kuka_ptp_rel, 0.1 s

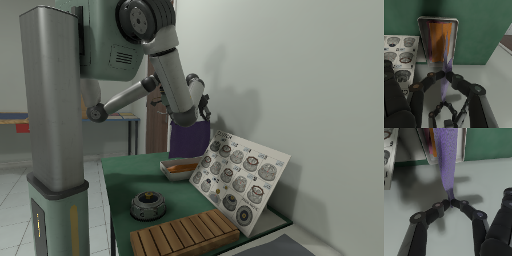R joints 27 3 -23 98 -28 -111 -16, 606 -132 297, 35 -27 -90, 47 88 -8, 0, tips 0 -5 142, 23 102 129, 0 13 146, -23 102 129. L joints 8 -1 -41 122 -8 -110 -70, 430 -31 297, 32 -12 -94, 47 88 5, 0, tips 0 4 142, 23 -102 129, 0 -13 146, -23 -102 130. Torso joints 942. Base. Camera -353 -710 458, 80 57 -19, 59 -81 7

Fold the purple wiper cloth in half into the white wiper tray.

R: PTP_REL {A1 0.20, A2 -0.52, A3 -0.05, A4 -0.72, A5 0.17, A6 -0.26, A7 -0.13}
L: PTP_REL {A1 -0.61, A2 0.21, A3 0.50, A4 0.28, A5 0.06, A6 0.27, A7 -0.56}
